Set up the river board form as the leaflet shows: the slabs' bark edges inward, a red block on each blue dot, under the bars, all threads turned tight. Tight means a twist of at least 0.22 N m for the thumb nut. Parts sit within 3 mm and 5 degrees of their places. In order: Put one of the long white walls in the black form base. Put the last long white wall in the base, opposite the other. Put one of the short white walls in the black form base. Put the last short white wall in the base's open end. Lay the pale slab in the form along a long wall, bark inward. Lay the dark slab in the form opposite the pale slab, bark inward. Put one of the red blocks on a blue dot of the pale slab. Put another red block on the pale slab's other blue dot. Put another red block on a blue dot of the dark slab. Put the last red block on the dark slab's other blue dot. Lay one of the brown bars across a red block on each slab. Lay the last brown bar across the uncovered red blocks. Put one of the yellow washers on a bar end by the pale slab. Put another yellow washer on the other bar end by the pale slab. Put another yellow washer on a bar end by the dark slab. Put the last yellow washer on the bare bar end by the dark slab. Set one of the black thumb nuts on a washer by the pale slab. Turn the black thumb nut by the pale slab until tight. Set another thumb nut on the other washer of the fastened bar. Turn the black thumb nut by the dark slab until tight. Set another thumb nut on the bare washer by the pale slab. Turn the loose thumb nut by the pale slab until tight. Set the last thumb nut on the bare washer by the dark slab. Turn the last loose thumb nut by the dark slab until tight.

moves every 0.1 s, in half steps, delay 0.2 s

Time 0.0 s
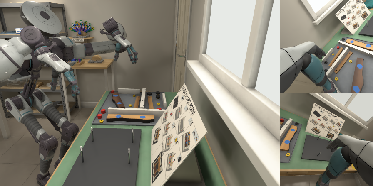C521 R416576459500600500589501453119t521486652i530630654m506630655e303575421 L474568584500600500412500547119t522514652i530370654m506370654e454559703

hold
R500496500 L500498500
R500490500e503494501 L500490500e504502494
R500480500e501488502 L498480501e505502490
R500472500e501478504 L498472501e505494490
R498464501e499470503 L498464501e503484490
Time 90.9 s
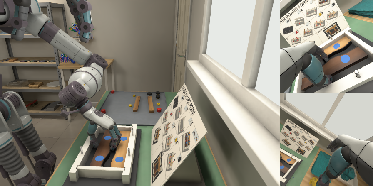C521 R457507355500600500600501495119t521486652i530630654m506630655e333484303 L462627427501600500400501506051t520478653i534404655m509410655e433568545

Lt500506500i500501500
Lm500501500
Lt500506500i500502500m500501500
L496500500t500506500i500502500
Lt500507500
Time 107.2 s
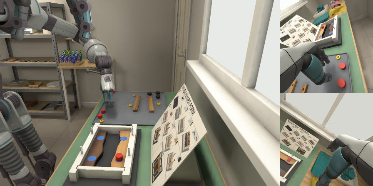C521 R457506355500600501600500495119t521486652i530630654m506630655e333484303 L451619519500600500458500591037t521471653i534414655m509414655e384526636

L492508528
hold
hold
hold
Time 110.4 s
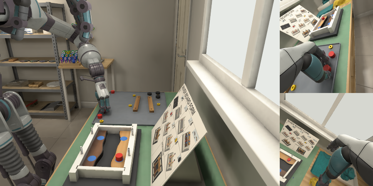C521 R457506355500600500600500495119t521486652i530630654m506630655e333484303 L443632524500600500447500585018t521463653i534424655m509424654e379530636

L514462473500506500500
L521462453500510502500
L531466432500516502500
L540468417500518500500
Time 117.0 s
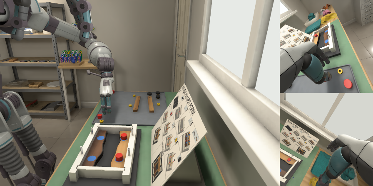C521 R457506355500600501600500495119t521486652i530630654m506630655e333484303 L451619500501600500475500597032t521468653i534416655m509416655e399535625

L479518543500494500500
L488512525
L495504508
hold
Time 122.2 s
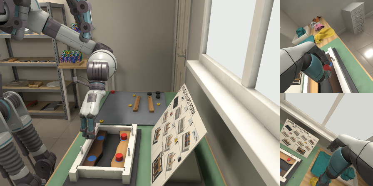C521 R457507355499600500600501495119t521486652i530630654m506630655e333484303 L452610415500600501504499600018t522461653i534423655m508423654e441554555

L504534466498504500500
L504528478
L503518490
hold
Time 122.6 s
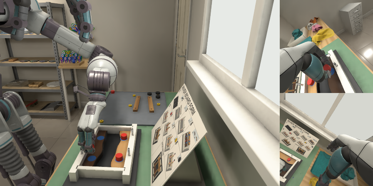C521 R457506355500600500600500495119t521486652i530630654m506630655e333484303 L453616408499600500507500600018t522461653i534423655m508423654e441557546

hold
hold
L500504500
L500510500
L500516500
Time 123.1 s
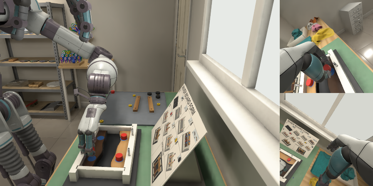C521 R457506355500600500600500495119t521486652i530630654m506630655e333484303 L453617408500600500507500600018t522461653i534423655m508423654e441557546

L502520500
L500522500
L500520502
L500516500
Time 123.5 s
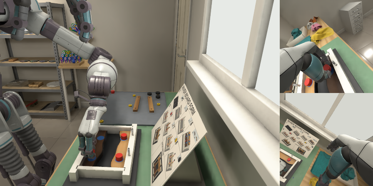C521 R457506355500600500600500495119t521486652i530630654m506630655e333484303 L453621408500600500507500600018t522461653i534423655m508423654e440559545

L500512500
hold
hold
hold
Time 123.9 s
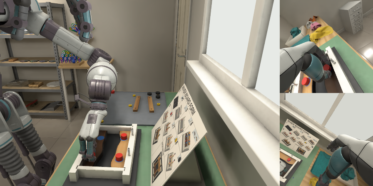C521 R457506355500600500600500495119t521486652i530630654m506630655e333484303 L453623408500600500507500600018t522461653i534423655m508423654e439560545

Lt501490497i499507498m500504499
Lt500497499i500502499m500501499
Lt500501500i500499500m500499500
hold
Li500499500m500499500
Lt500501500i500499500m500499500
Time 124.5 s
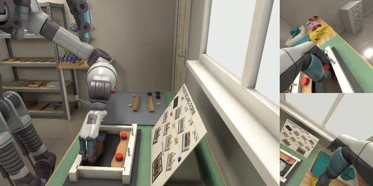C521 R457506355500600500600500495119t521486652i530630654m506630655e333484303 L453623408500600500507500600022t522463653i534421655m508421654e439560545

Lt500503500i500497500m500497500
Lt500504500i499496500m500496500
Lt500502500m500497500
Lm500499500
Lm501500500
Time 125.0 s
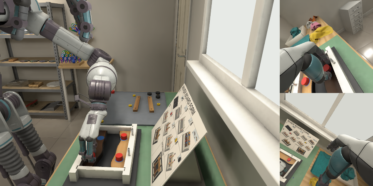C521 R457506355500600500600500495119t521486652i530630654m506630655e333484303 L453623408500600500507500600029t521467653i534417655m508417654e439560545

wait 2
L500478500
L500456504t500502500i500499500m500498500
L500440524t500504500i500496500m500496500e516468527
L498444552
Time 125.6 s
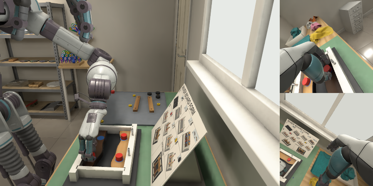C521 R457506355500600500600500495119t521486652i530630654m506630655e333484303 L453619408500600500507500600030t521467653i534417655m509417654e440558546

L502454582
L501470602
L502478612
L502482612502500500500e476470605
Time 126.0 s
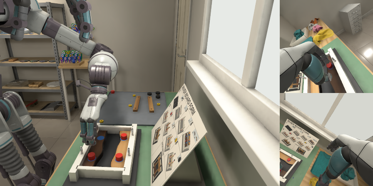C521 R457507355500600501600500495119t521486652i530630654m506630655e333484303 L453609424500600499506501600037t521470653i534413655m509413654e440552562

L500486612e473466602
L500488612
L502494614
L502500616
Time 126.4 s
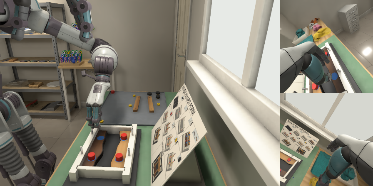C521 R457507355500600501600500495119t521486652i530630654m506630655e333484303 L453605450501600500506500600037t521470653i534413655m509413654e434546584

L502504616
L500508614
L502508612e442462584
L502508612e442460580
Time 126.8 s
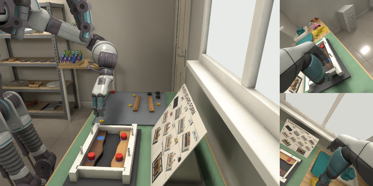C521 R457506355500600501600500495119t521486652i530630654m506630655e333484303 L453606472501600500506500600037t521470653i534413655m509413654e422541604

L502506612e438460576
L500510614e435464570
L502506612e433460563
L500508612e434462557
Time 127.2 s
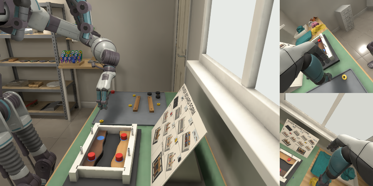C521 R457507355500600501600500495119t521486652i530630654m506630655e333484303 L453607496500600500506500600037t521470653i534413655m509413654e408532620

L500510612e434462553
L502510612e436462548
L502510612e439462542
L500512612e441464538
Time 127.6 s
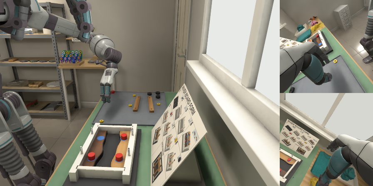C521 R457506355500600501600500495119t521486652i530630654m506630655e333484303 L453609523500600500506500600037t521470653i534413655m509413654e394524632

L502512612e443466534
L502512610e450466528
L500512610
L500512610
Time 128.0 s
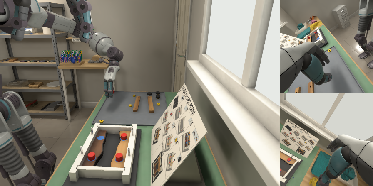C521 R457506355500600500600500495119t521486652i530630654m506630655e333484303 L453612546500600500506500600037t521470653i534413655m509413654e382517639

L502514612
L502514612
L502514612
L500516612502498500500
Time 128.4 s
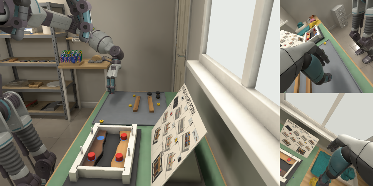C521 R457506355500600500600500495119t521486652i530630654m506630655e333484303 L454614570500600500506500600037t521470653i534413655m509413654e373511643

L500516608
L500516606
L501514596
L500514586
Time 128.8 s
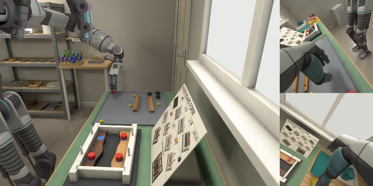C521 R457506355500600500600500495119t521486652i530630654m506630655e333484303 L454617591500600500505500600037t521470653i534413655m509413654e367508645

L501512570
L500512554
L500508530
hold
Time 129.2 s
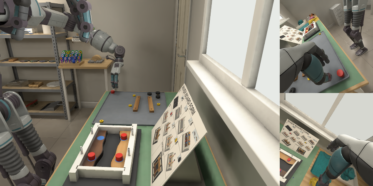C521 R457506355500600500600500495119t521486652i530630654m506630655e333484303 L454620606500600500505500600037t521470653i534413655m509413654e366507645

hold
hold
L480514503
L462530505
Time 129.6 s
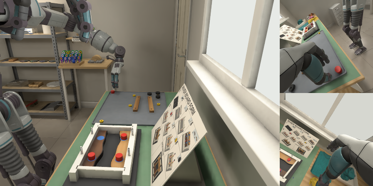C521 R457506355500600500600500495119t521486652i530630654m506630655e333484303 L454620607500600500505500600037t521470653i534413655m509413654e366507645

L462540505
L474540502
L488536499500498500500e506504498
L496528498
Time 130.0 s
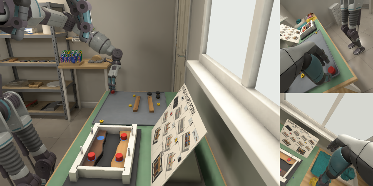C521 R456506355500600500600500495119t521486652i530630654m506630655e333484303 L447627608500600501505499600037t521470653i534413655m509413654e364507646

L502514498
hold
L500500502
Lt500497500i500503500m500501500
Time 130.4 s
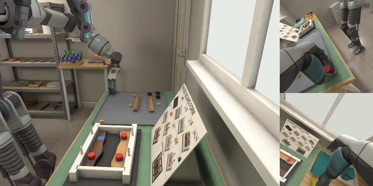C521 R457506355500600500600500495119t521486652i530630654m506630655e333484303 L446631608500600501504499600037t521470653i534413655m509413654e366508645

Lt500494500i500506500m500504500
L500500500i500506500
Lt500495500i500506499m500505500
Lt500496500i500506499m500505500
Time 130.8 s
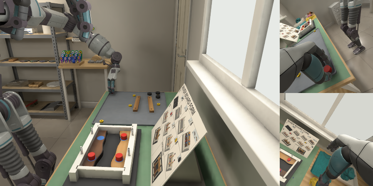C521 R457506355500600500600500495119t521486652i530630654m506630655e333484303 L446631608500600501504499600027t521465653i534419655m509417654e366508645

Lt500496500i500505500m500505500
Lt500501500i500499500m500505500
Lm500505500
Lt500495499i500503499m500501499
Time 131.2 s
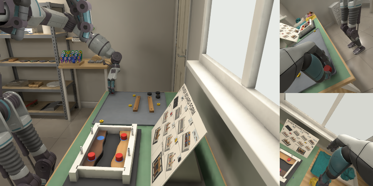C521 R457506355500600500600500495119t521486652i530630654m506630655e333484303 L446631608500600501504499600022t521464654i534422655m509422655e366508645

Lt501489498i499506499m500501499
Lt500490498i499505499m500500499
Lt501491498m500503499
Lt501491498i499505499
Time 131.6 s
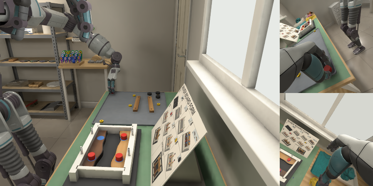C521 R457506355500600500600500495119t521486652i530630654m506630655e333484303 L446631608500600501504499600020t521463653i534422655m509422654e365508645

Lt501490497m499504498
Li499506498
L500498500m500504498
L500484498t502490497
